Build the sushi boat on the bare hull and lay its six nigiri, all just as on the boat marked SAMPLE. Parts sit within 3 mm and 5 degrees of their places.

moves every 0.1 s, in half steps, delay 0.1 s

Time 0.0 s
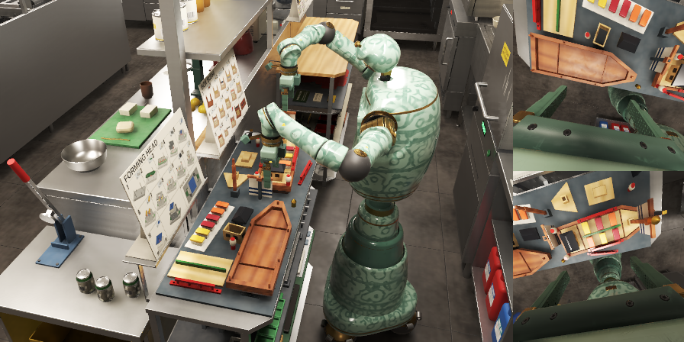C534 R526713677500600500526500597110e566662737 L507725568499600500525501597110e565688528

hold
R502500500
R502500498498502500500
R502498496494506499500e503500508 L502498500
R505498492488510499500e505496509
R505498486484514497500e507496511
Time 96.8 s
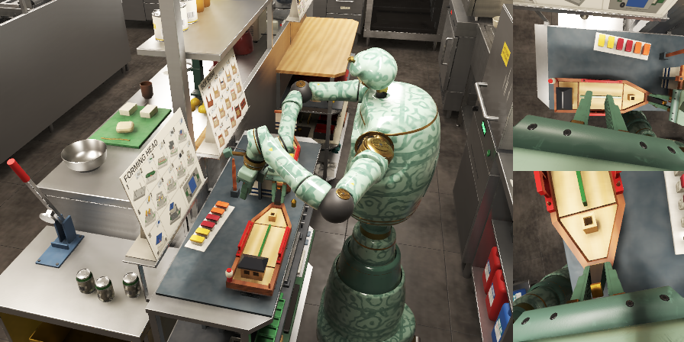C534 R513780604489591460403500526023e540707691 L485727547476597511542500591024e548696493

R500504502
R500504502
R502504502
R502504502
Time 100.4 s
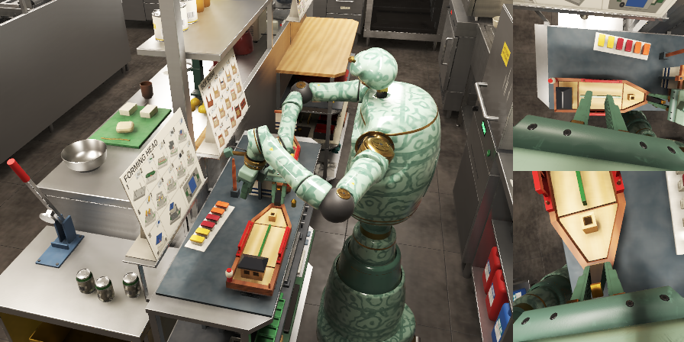C534 R513780604490591461403500526023e540708690 L485727547476597511542500591024e548696494

R494506503
R493504505
R495504508
R495506510
R495506512
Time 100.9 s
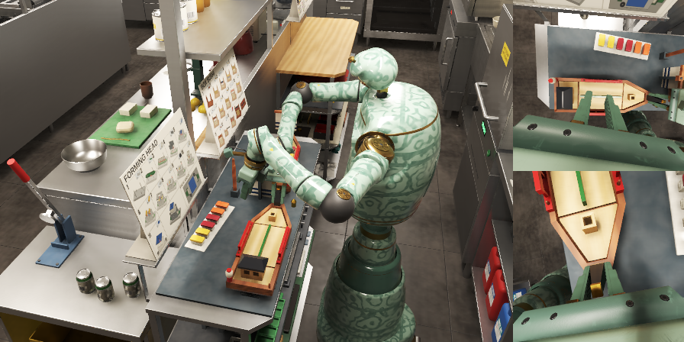C534 R513780604490591460403500525023e540708691 L485727547476597511542500591024e548696493

R495506514502500500500
R497506514
R499506512
R501506508
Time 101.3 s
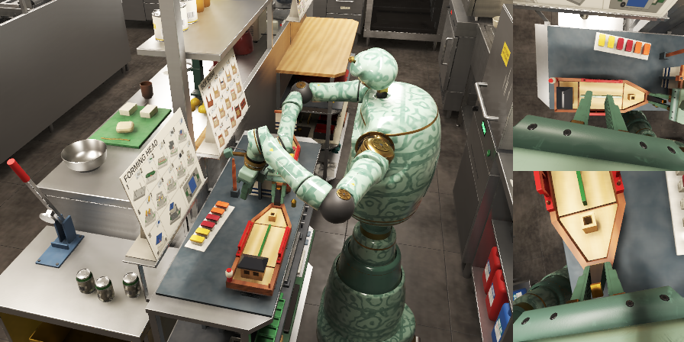C534 R513780604490591460403500525023e540708692 L485727547476597511542500591024e548696493

R501506506
R502506502
R502506500502498500500
R500506498
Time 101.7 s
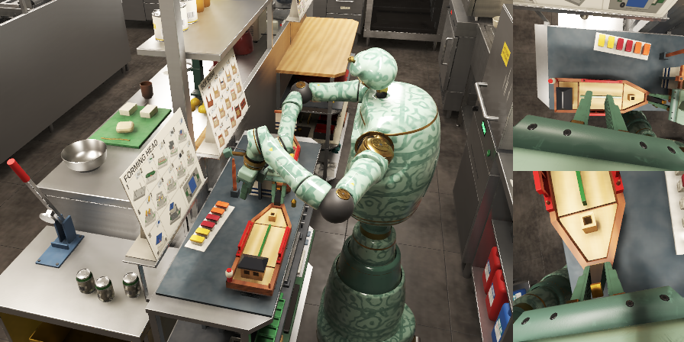C534 R513780604489591460403500526023e540708691 L485727547476597511542500591024e548696494

R500506496
hold
R500504496
hold
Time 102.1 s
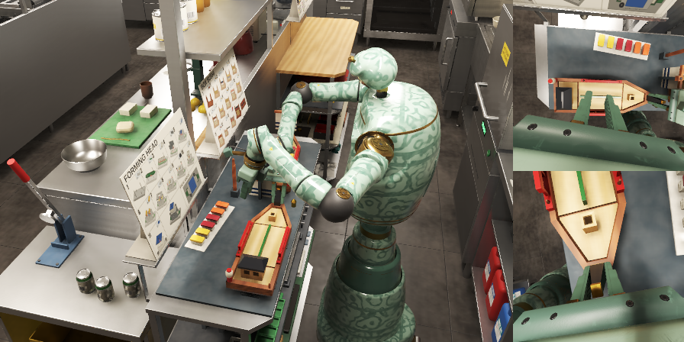C534 R513780604490591461403500525023e540708691 L485727548476597511542500591024e548696494

R502504496
R504504496
R506504497
hold
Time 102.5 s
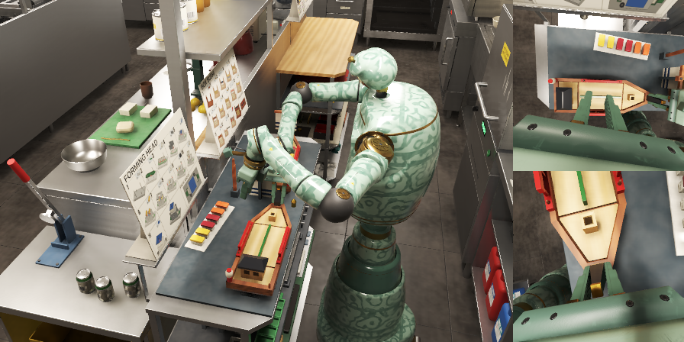C534 R513780604489591461403499525023e540708691 L485727547476597511542500591024e548696494

R507506495
R507506493
R509504493
R509504491
R507504489498500498500
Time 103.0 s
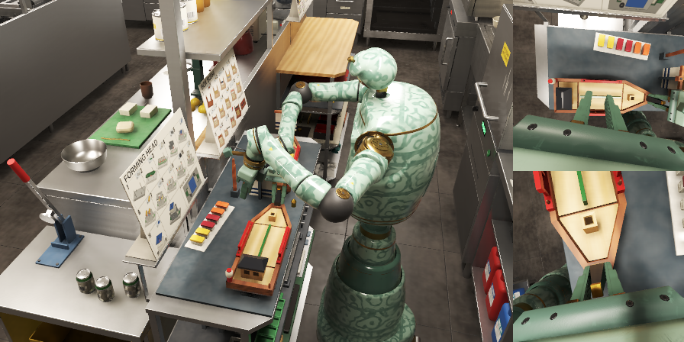C534 R513780604489592461403499525023e540707690 L485727548476597511542500591024e548696494

R509506487
R502498498500500500500
hold
hold
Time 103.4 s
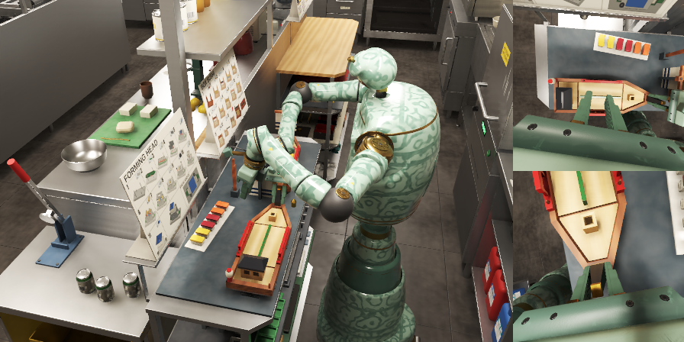C534 R513780604489592462403499525023e540707690 L485727547476597511542500591024e548696494

R502500498
hold
R502500498500500500520
hold
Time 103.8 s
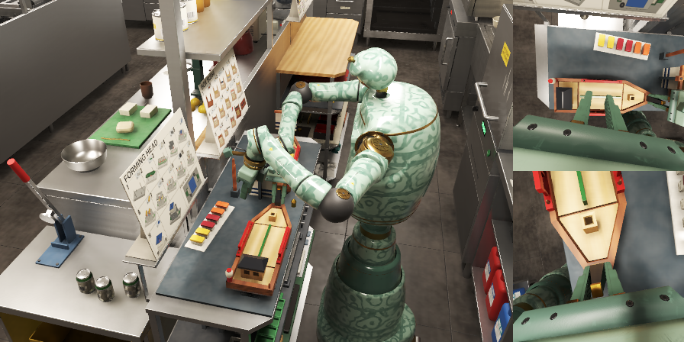C534 R513780604489592462403499525025e540707690 L485727547476597511542500591024e548696493

hold
hold
R502490504
R503468514
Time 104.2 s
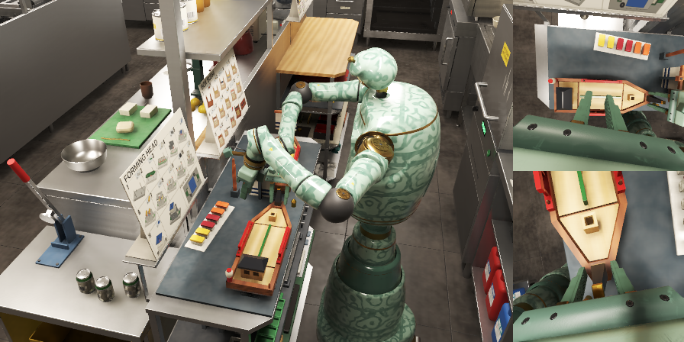C534 R514780604489592462403499525043e540707690 L485727547476597511542500591024e548696493

R506442525
R511418535
R507412555500502498500
R494432590498510496500
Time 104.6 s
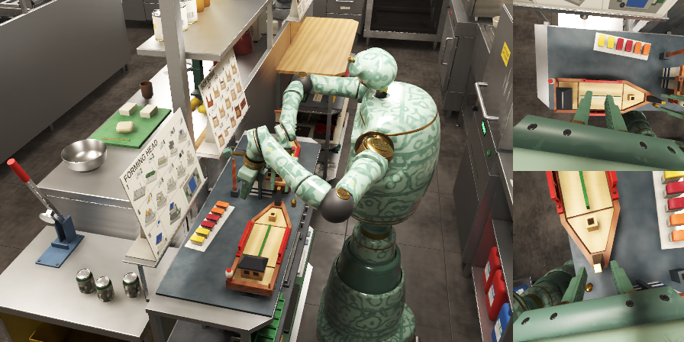C534 R515766610489592462403499526043e541700696 L485727547476597511542500591024e548696493

R481460617499516492500
R474474630499516492500
R472482632499514492500
R472484630499514490500
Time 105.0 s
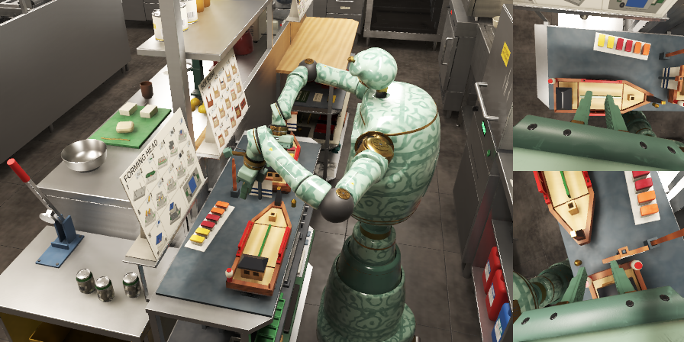C534 R510757638489592461407504537043e552694721 L485727547476597511542500591024e548696493

R470486630499514490500e550498567
R468488632501514492500
R466490631501514492500
R466492631501514494500
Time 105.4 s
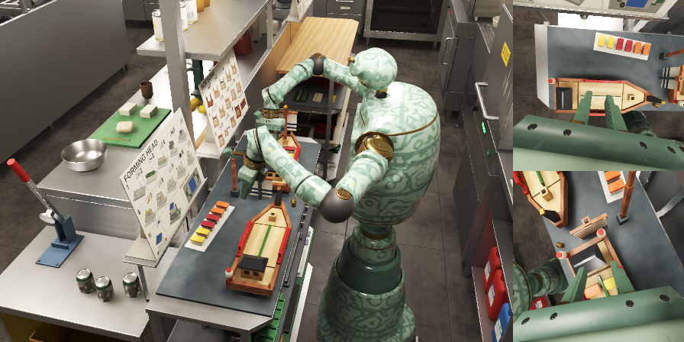C534 R504755662490592462411510545043e560694731 L485727547476597511542500591024e548696493

R468496632501514494500
R468498634500516496500
R470502634502518498500
R472508632502518498500e521504516
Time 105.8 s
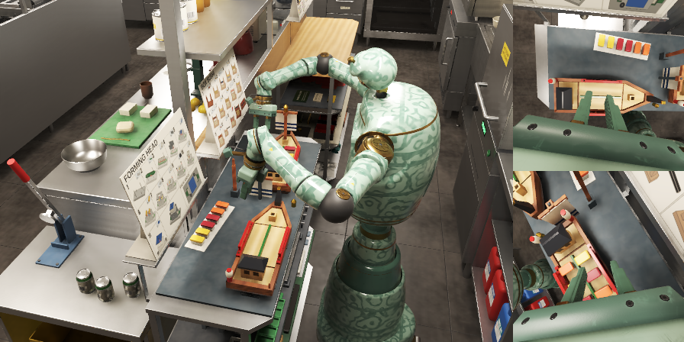C534 R497754694489592463418513556043e570697740 L485727547476597511542500591024e548696493

R476514632504518500500
R482524629506520505500
R491542626505524509500
R504562613507526513500
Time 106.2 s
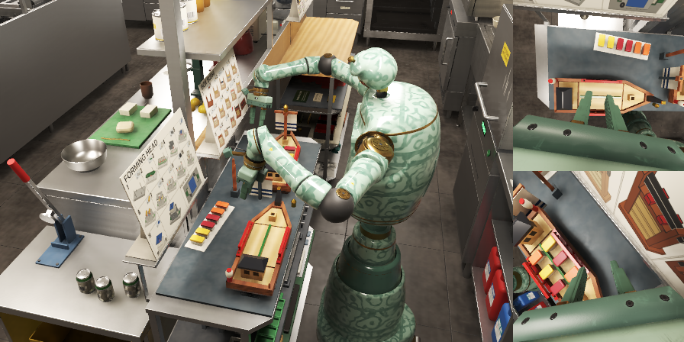C534 R493759722482592467427510568043e575701744 L485727547476597511542500591024e548696493

R514578590507524513500
R521582554505520512500e540530522
R520576524505516510500
R510562505503512506500
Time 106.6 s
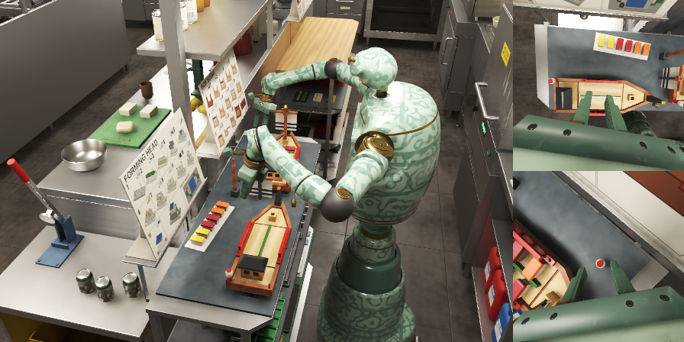C534 R496774735470592473437502577043e581706748 L485727548476597511542500591024e548696493

R502544496502508504500
R500518496500504502500
R500504498
hold
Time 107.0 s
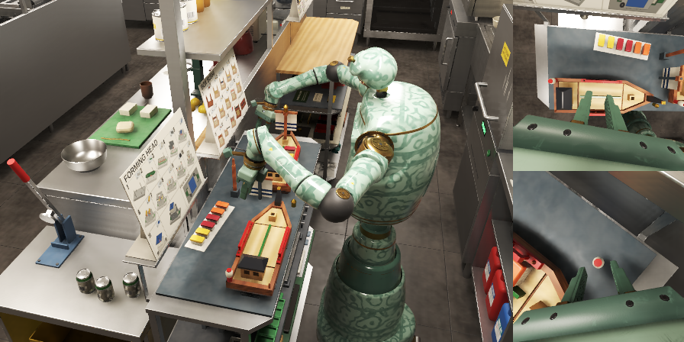C534 R497782735467591475440500580043e583710749 L485727547476597511542500591024e548696493

hold
R496510496
R493522493
R489530491
R489530491502502500500
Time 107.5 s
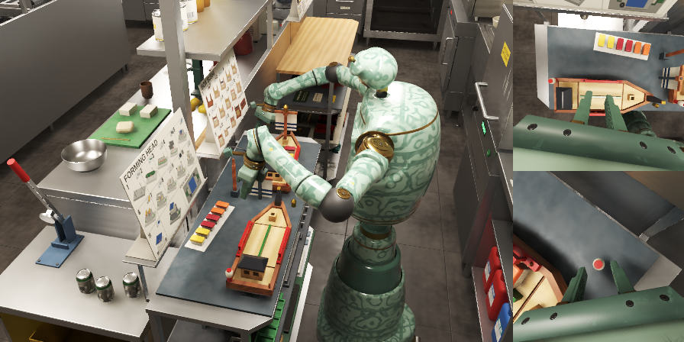C534 R496784734467591475440501580043e582711748 L485727547476597511542500591024e548696493

R493526493
R494518495
hold
hold
